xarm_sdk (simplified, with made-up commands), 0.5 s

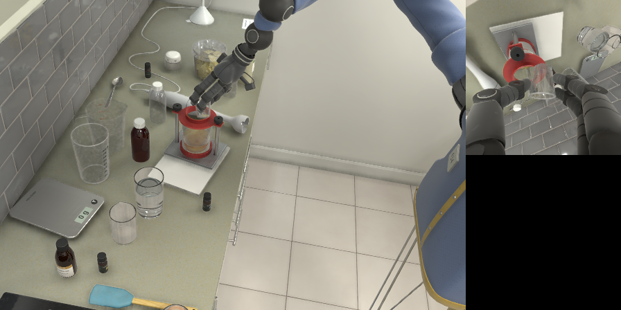R 789 -311 1147, 50 10 -86, 37 87 32, 39, tips 0 -34 176, 15 26 178, -15 29 178. Base. Camera 559 892 2022, 8 -75 -66, -98 -18 8
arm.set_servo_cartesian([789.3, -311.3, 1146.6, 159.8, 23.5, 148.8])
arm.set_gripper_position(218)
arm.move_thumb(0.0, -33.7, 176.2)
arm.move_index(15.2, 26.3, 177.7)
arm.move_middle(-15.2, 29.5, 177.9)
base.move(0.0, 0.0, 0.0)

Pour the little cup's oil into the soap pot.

arm.set_servo_cartesian([790.9, -307.4, 1140.0, 174.9, 41.3, 156.5])
arm.set_gripper_position(136)
arm.move_thumb(0.0, -26.1, 174.2)
arm.move_index(15.2, 20.0, 175.9)
arm.move_middle(-15.2, 23.6, 176.1)
